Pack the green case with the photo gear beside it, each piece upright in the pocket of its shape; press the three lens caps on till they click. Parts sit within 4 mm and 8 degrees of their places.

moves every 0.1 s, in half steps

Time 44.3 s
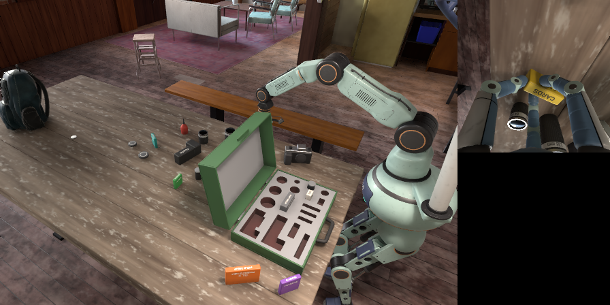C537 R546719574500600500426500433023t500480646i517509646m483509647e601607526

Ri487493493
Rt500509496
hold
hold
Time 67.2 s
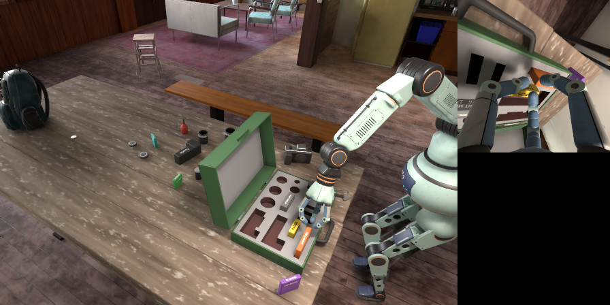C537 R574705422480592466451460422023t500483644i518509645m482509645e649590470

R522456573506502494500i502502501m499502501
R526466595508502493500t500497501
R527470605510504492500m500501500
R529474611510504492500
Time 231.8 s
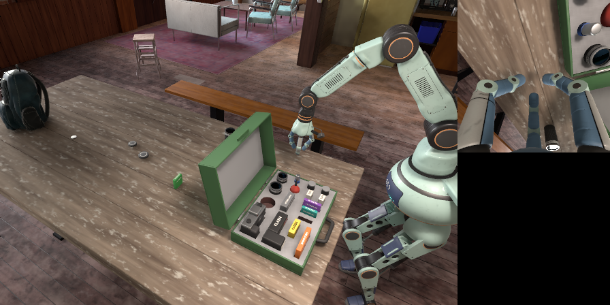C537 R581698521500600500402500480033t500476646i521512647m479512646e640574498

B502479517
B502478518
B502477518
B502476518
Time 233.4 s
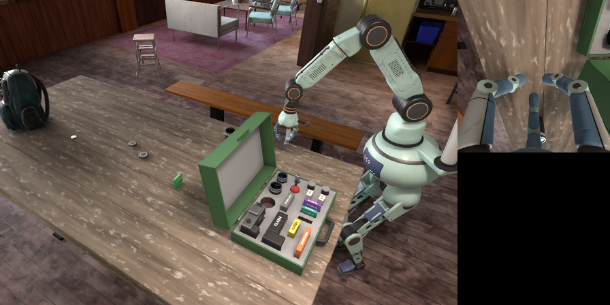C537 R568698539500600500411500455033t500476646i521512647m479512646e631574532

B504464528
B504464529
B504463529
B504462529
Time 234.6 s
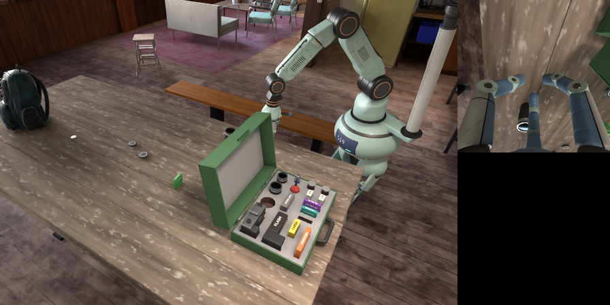C537 R551698553500600500427500432033t500476646i521512647m479512646e612574564

B505459532
B505459533
B504458533
B504458532
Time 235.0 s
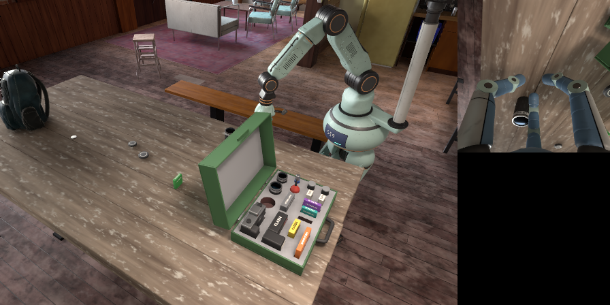C537 R543698557500600500434500425033t500476646i521512647m479512646e604574573

B504459532
B505459532
B505459532
B505459532
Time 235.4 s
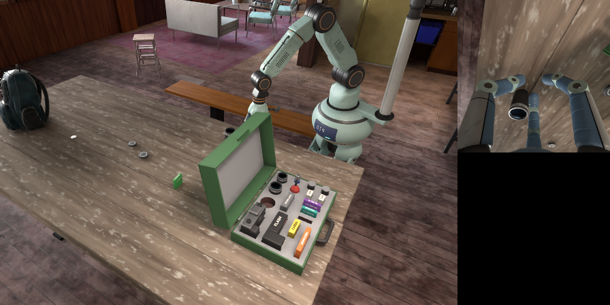C537 R536698560500600500441500419033t500476646i521512647m479512646e594574582

B505459532
B504459532
B504460531
B504460531
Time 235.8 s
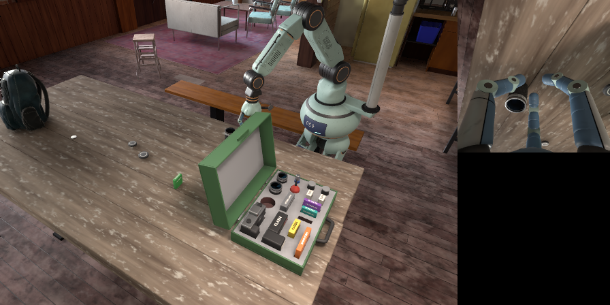C537 R528698562500600500449500414033t500476646i521512647m479512646e584574590

B505461531
B505461531
B504461531
B504462529
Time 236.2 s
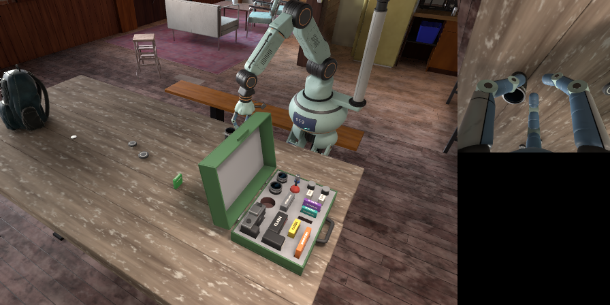C537 R520698564500600500458500409033t500476646i521512647m479512646e573574597

B504462529
B504463529
B504464529
B504465528
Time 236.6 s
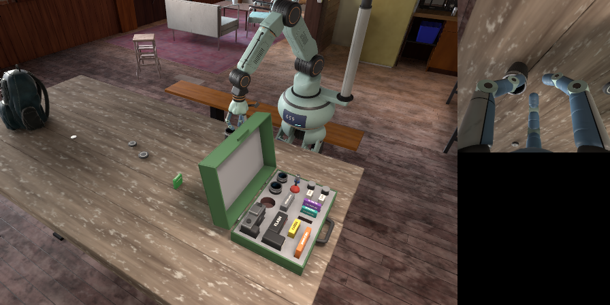C537 R513698565500600500465500406033t500476646i521512647m479512646e563574602

B504465528
B503465527
B503465526
B503467526
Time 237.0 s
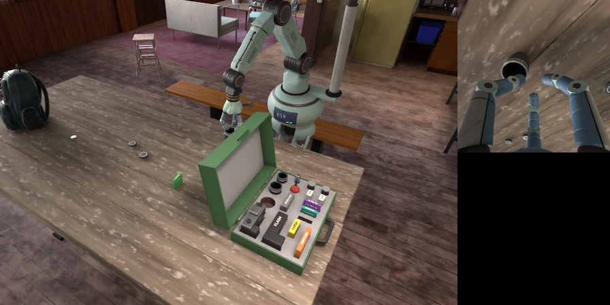C537 R506698565500600500474500403033t500476646i521512647m479512646e553574607

B504468525
B504469524
B503469524
B503470524
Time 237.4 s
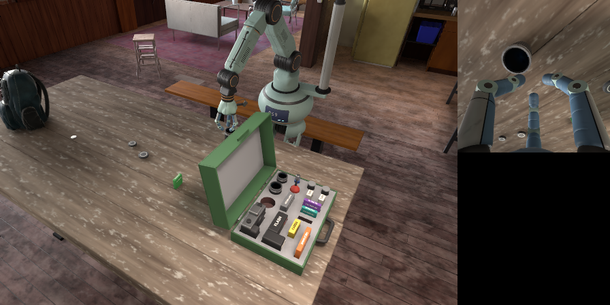C537 R500698564500600500480500402033t500476646i521512647m479512646e543574609

B503471522
B503473521
B502474521
B502475520
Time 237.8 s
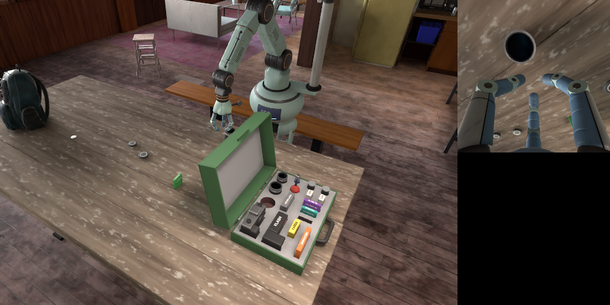C537 R495698564500600500487500401033t500476646i521512647m479512646e535574612

B502475519
B503476518
B503478517
B502479516
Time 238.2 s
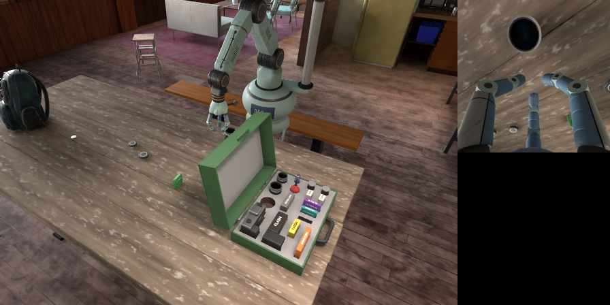C537 R489698563500600500493500400033t500476646i521512647m479512646e527574613

B501481516
B502481515
B502482514
B502484512
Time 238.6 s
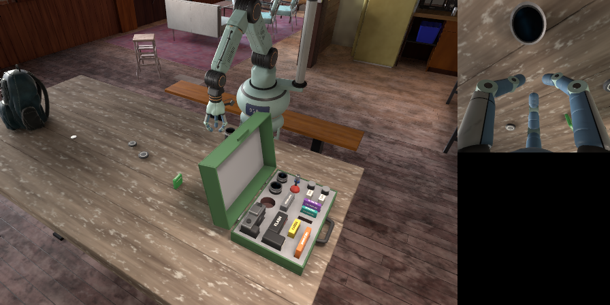C537 R486697562500600500497500400033t500476646i521512647m479512646e521574614

B501486511
B501487510
B501488510
B501489509
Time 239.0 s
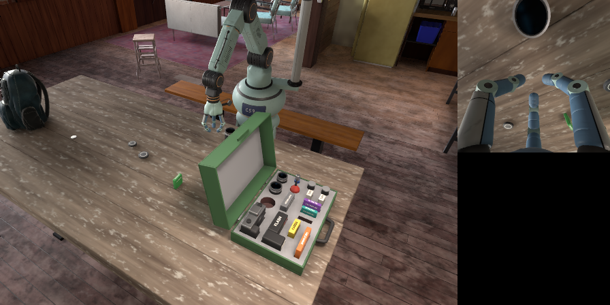C537 R484698561500600500501500400033t500476646i521512647m479512646e517574614

B501490508
B501491506
B500493505
B500495504
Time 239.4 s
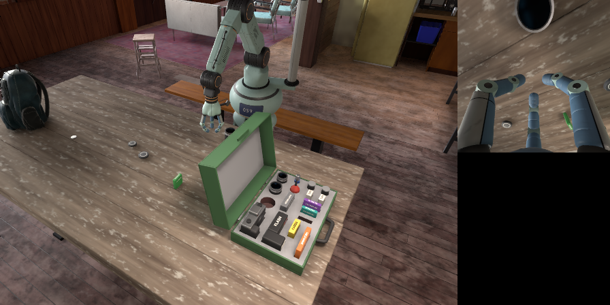C537 R482698561500600500503500400033t500476646i521512647m479512646e514574614

B500496504
hold
B500498501
hold
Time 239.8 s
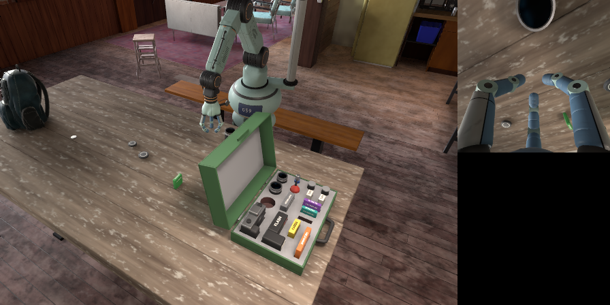C537 R481698560500600500504500400033t500476646i521512647m479512646e513574614

hold
hold
hold
R499486496498502501500
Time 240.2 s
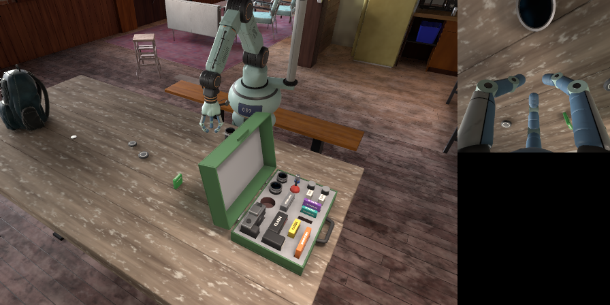C537 R481698560500600500504500400033t500476646i521512647m479512646e513574614

R494472489496506501500
R482470470490514501500
R467478446485520501500
R457488422482522502500
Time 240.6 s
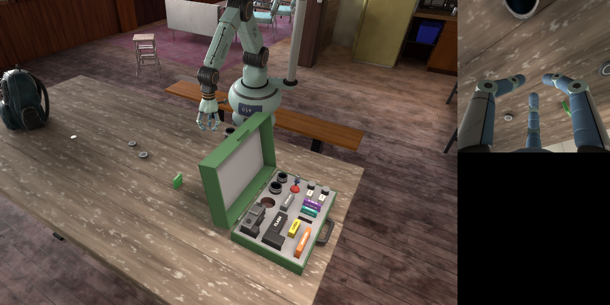C537 R477692554499600493494493400033t500476646i521512647m479512646e513574615

R451498407482524502500
R451510405481524500500
R451518400481522500500
R452524402481520500500
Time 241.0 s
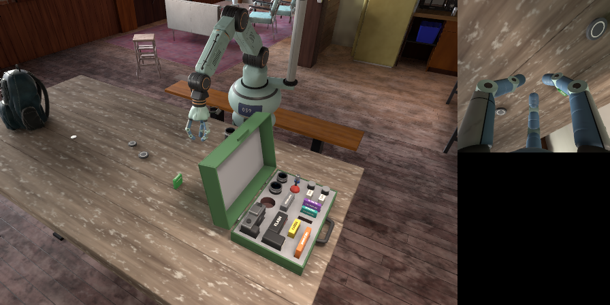C537 R466693533496598481477480405033t500476646i521512647m479512646e507584607

R453530404481520500500
R450534409480522498500
R450538414480522498500
R456536426482518498500
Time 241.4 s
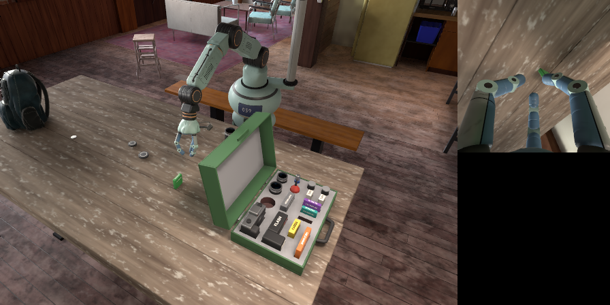C537 R456700512493595469462469413033t500476646i521512647m479512646e501600597

R466532444485514499500
R479530463489510499500
R488526477492506501500
R494516487
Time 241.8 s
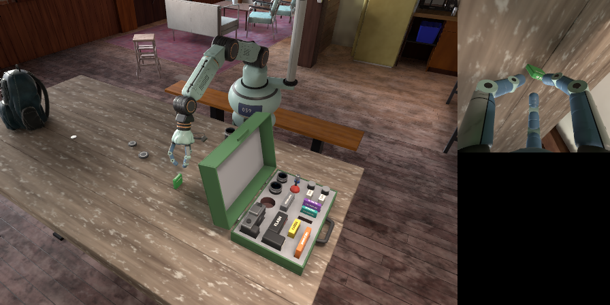C537 R451706504492593464455464418033t500476646i521512647m479512646e497611593

R499506496
hold
hold
R494510496
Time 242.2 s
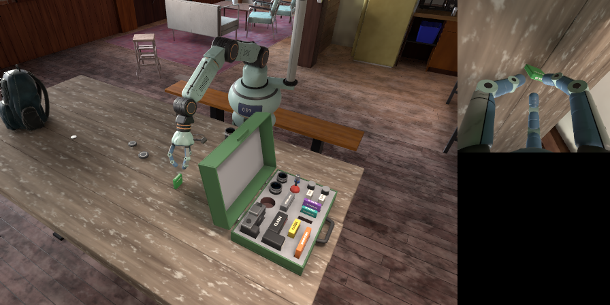C537 R450708503491592462455463419033t500476646i521512647m479512646e497612593

R490522491
R491536486
R494542483
R497540484
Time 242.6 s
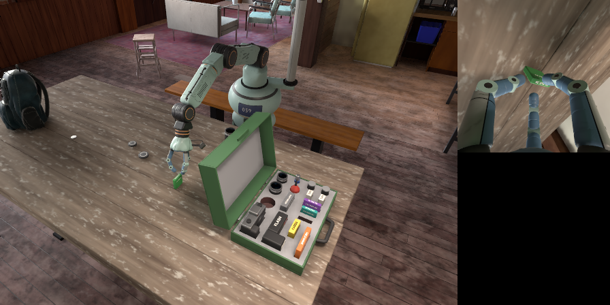C537 R449714500492592462455463419033t500476646i521512647m479512646e496620591

R498530488
hold
R499504498
hold
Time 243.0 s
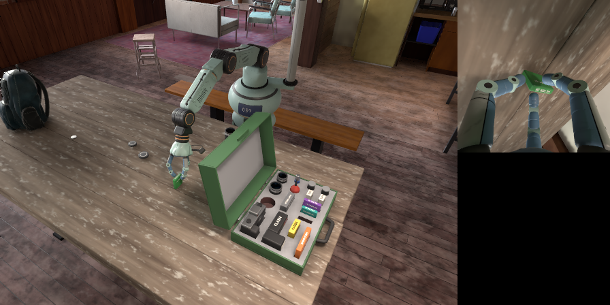C537 R448718498491592462455463419033t500476646i521512647m479512646e495624590

Rt500504500i495497499m503498500
hold
Rt500504500i495498500m504498500
Rt500504500i496498500m504498500
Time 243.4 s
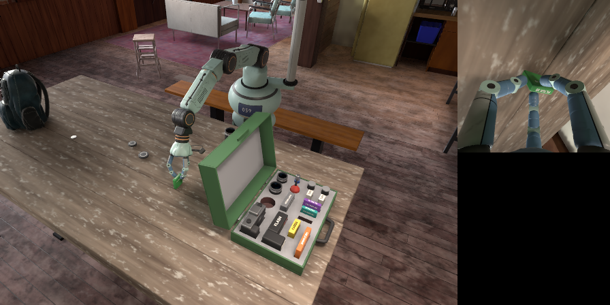C537 R448718498491592462455462419026t500479646i518510646m482511646e495624590

Rt500504500i496498500m504498500
Rt500504500i496498500m504498500
Rt500504500i496498500m504498500
Rt500504500i500499500m502499500
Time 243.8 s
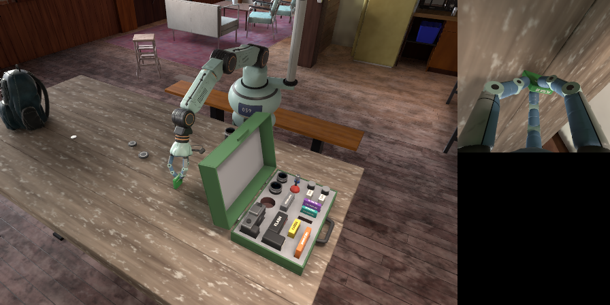C537 R448718498491592462455462419016t500484647i514508647m486509647e495624590

Rt500501499i497498498m502498498
Rt500505497i492495495m508495495
Rt500508496i486493493m513493493
Rt500509496i486493493m513493493
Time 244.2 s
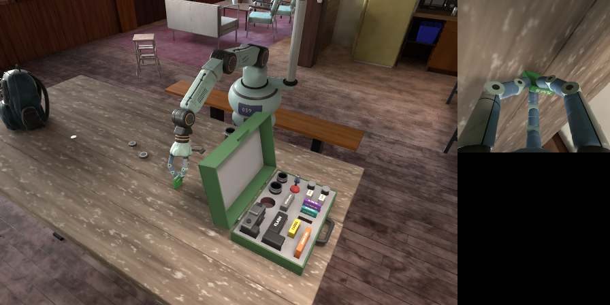C537 R448718498491592462455462419013t500486646i512506646m487507646e495624590

hold
Rt500508496i487495493
Rm513495494
hold
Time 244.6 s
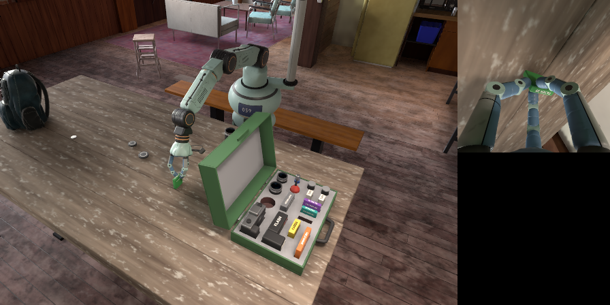C537 R448718498491592462455462419012t500486646i512506646m487507646e495625590

hold
R501480504502498499500
R504458511503496501500
R506446530506488504500
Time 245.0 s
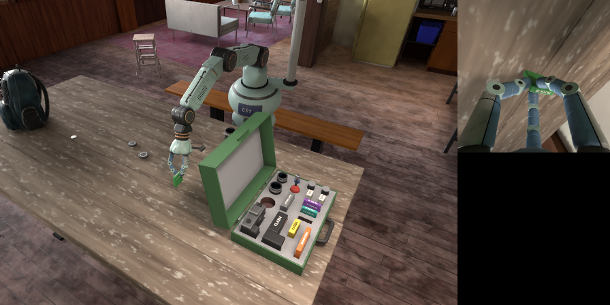C537 R448716499492592463456463418012t500487645i512506646m487507646e496621591

R512444549510480505500
R517442570513474506500
R521444586515468508500
R522446596517466507500
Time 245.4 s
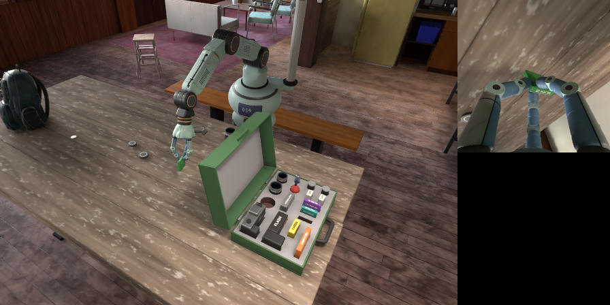C537 R452702514493595469475468409012t500487645i512506646m487507646e499601598

R521448600517468507500m514495493
R520446603515472506500
R520446603514472504500
R520446603514474504500
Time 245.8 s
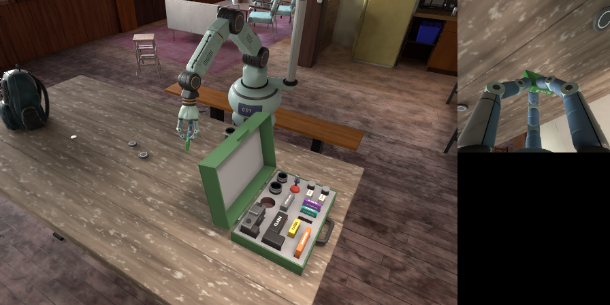C537 R457690536495597477497477403012t500487645i512506646m487507646e504582610

R520448603513474502500
R519450606513474502500
R519454606513474502500
R521462607515470501500
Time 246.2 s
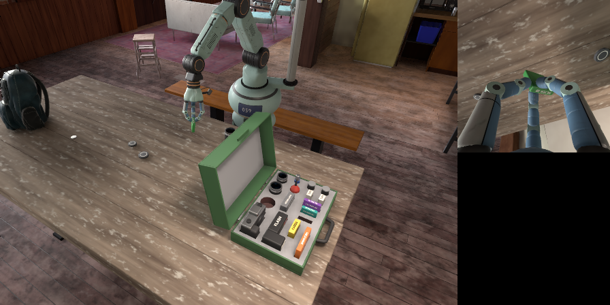C537 R461680559496599484517485403012t500487645i512506646m487507646e510569624

R526470607515468501500
R525486605517466501500
R526498603516464499500
R525510587515468499500i487496494
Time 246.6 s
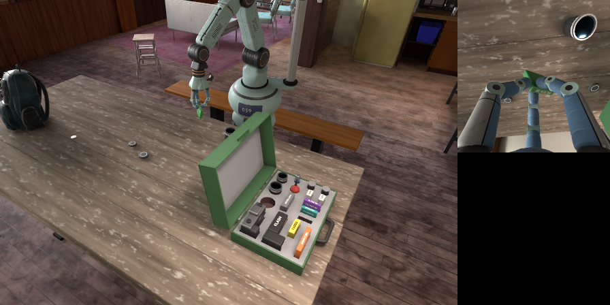C537 R466676579498600492538494408012t500487645i512506646m487507646e517561635

R521516567512472498500
R512524540510480499500
R504528518506490500500
R501518504504496499500
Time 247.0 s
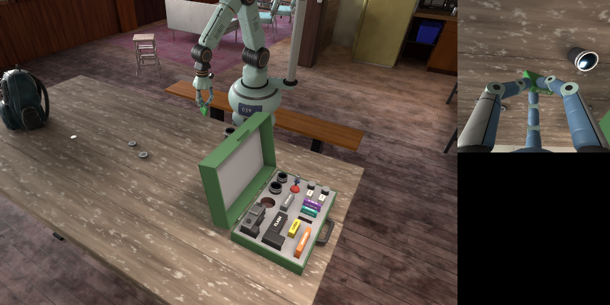C537 R470680592500600499554500416012t500487645i512507646m487507646e518560637

Ri487495493m515495493
R500500500
hold
hold
B500501500
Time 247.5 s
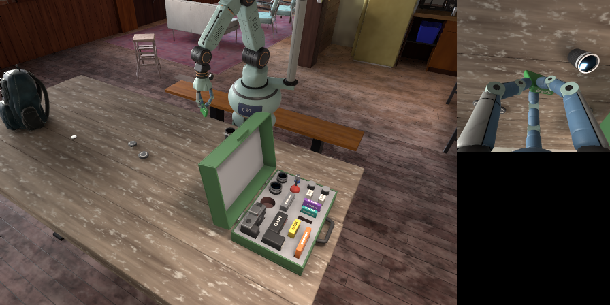C537 R470681592500600500554500416012t500487645i512507646m487508646e517560636

B501503499
B501506498
B501508498
B502510498
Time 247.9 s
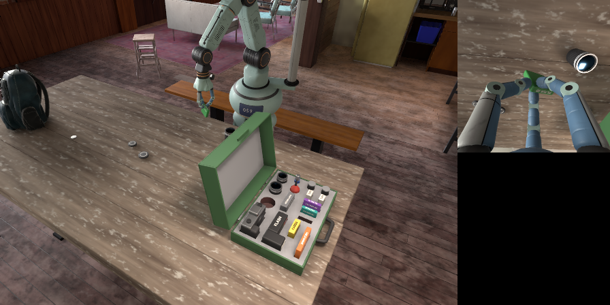C537 R471681591500600500554500416012t500487645i512507646m487508646e519560635

B502512497
B502514496
Rt500506497i486496493m516495492 B503516495
B504518495
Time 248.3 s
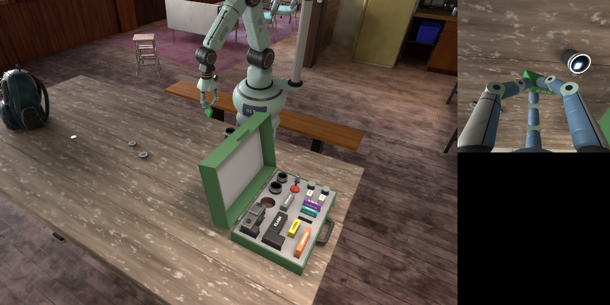C537 R476681590500600500553500415012t500487645i512507646m487508646e524560633

B504520494
B504522494
B504524493
B504526493
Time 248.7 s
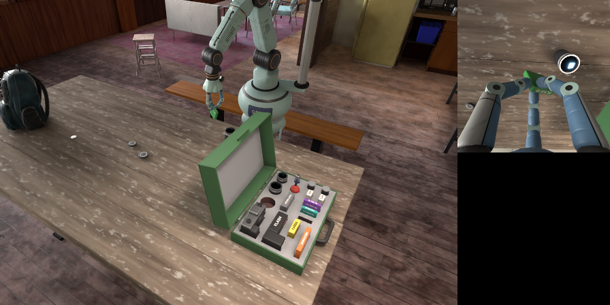C537 R483681587500600500551500414012t500487645i512507646m487508646e532560629

B505528493
B505529492
B506531491
B506532491
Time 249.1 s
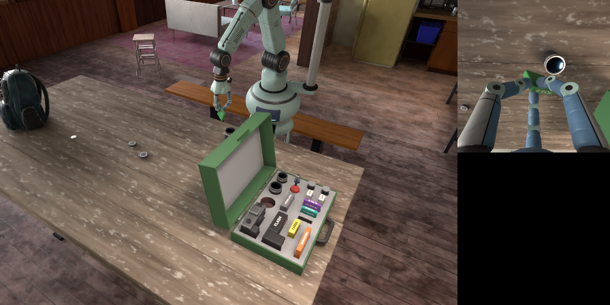C537 R493681583500600500549500413012t500487645i512507646m487508646e543560624

Ri485496492 B506534491
Rm516495491 B506535491
B507536490
Ri486496493m515495492 B507536490
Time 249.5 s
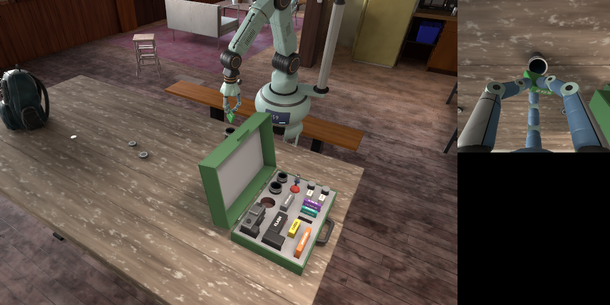C537 R505681577500600500547500412012t500487645i512507646m487508646e556560617

Rt500505497m515496492 B507537490
B507538490
Rt500505498 B507539489
B507540489
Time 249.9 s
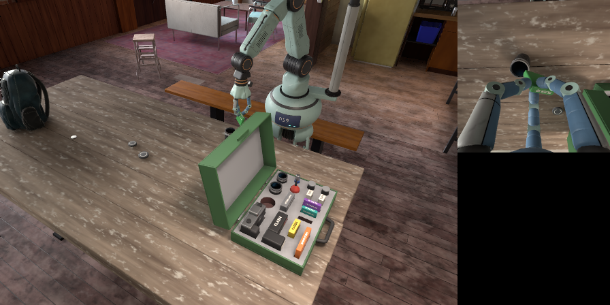C537 R516681572500600500544500410012t500487645i512507646m487508646e570560610

B507540489
B508540489
B508541488
B507540489
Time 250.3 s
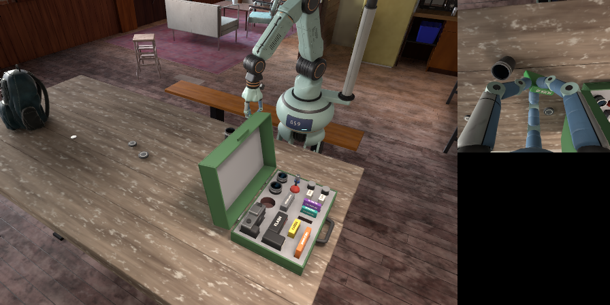C537 R531681564500600500541500409012t500487645i512507646m487508646e584560601

Ri485496493m516495492 B507540489
B507540489
B508540489
Ri485496492 B507539489
